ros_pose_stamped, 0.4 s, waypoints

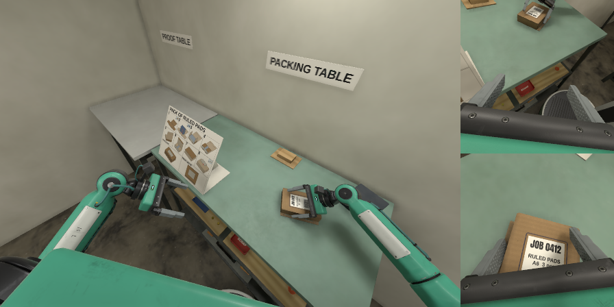R 551 -176 940, 8 75 -66, 92 21 34, 100. L 391 241 1086, 23 -78 -58, -96 -28 1, 100. Base. Camera 134 17 1592, 71 15 -69, 21 -98 0
right_pose: {position: {x: 0.5510, y: -0.1757, z: 0.9396}, orientation: {x: -0.514, y: -0.752, z: -0.363, w: 0.197}}
right_gripper: {position: 0.0999}
left_pose: {position: {x: 0.3909, y: 0.2411, z: 1.0862}, orientation: {x: 0.712, y: -0.529, z: 0.367, w: 0.278}}
left_gripper: {position: 0.1002}
base: {forward: 0.0000, left: 0.0000, turn_left: 0.000}

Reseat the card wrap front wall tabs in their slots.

right_pose: {position: {x: 0.5918, y: -0.1797, z: 0.9388}, orientation: {x: -0.514, y: -0.752, z: -0.364, w: 0.195}}
right_gripper: {position: 0.0998}
left_pose: {position: {x: 0.3908, y: 0.2411, z: 1.0861}, orientation: {x: 0.712, y: -0.529, z: 0.367, w: 0.278}}
left_gripper: {position: 0.1007}
base: {forward: 0.0003, left: 0.0003, turn_left: 0.000}
